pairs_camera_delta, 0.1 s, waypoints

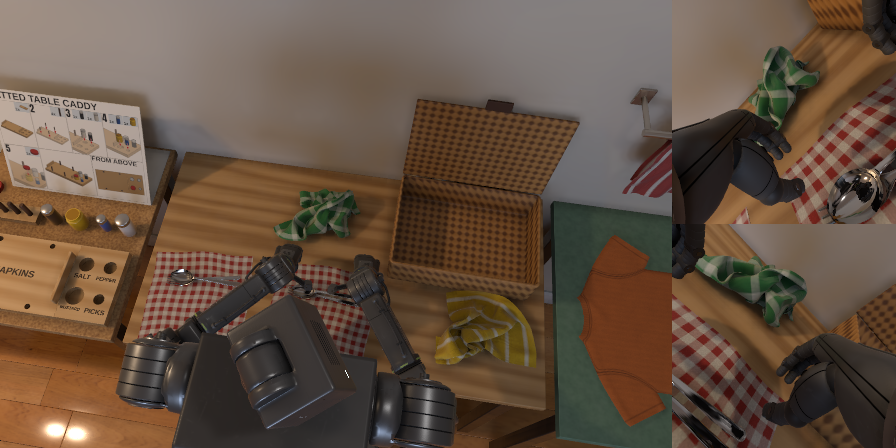R 62 136 1457, 0 45 89, 8 -89 45, 32, tips 12 17 105, 18 62 106, 4 61 105, -10 62 102, -23 64 92. L -109 113 1468, -1 45 89, -22 87 -44, 31, tips 12 -17 104, 17 -61 105, 3 -62 105, -10 -62 102, -23 -63 92. Base. Camera 1420, 1 -45 -89

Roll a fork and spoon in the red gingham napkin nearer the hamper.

R: position x=+0 y=+10 z=+20 thumb thumb_x=+0 thumb_y=+0 thumb_z=+0 index index_x=+0 index_y=+0 index_z=+0 middle middle_x=+0 middle_y=+0 middle_z=+0 ring ring_x=+0 ring_y=+0 ring_z=+0 little little_x=+0 little_y=+0 little_z=+0 | L: position x=+0 y=+8 z=+20 grip=+1 thumb thumb_x=+0 thumb_y=+0 thumb_z=+0 index index_x=+0 index_y=+0 index_z=+0 middle middle_x=+0 middle_y=+1 middle_z=+0 ring ring_x=+0 ring_y=+0 ring_z=+0 | base forward=+0 left=+0 turn_left=+0.0
